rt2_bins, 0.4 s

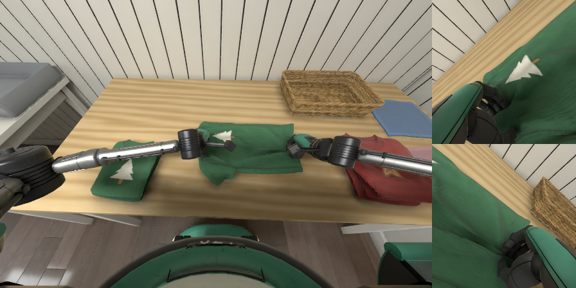R 414 -294 13, 2 0 -100, 100 -5 2, 11, tips 17 44 117, 20 66 123, 4 73 123, -13 77 122, -28 78 109. L 433 46 16, 2 1 -100, -100 6 -2, 37, tips 15 -23 124, 21 -74 125, 4 -77 124, -12 -72 121, -28 -75 109. Base. Head 0 49. Camera 125 0 498, 57 0 -82, 0 -100 0

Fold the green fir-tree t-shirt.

0 132 128 128 128 128 128 211 127 116 134 128 132 130 128 127 129 128 123 128 128 124 128 131 128 128 128 128 128 187 128 121 126 128 133 127 128 130 128 128 131 128 128 130 128 128 128 128 128 128
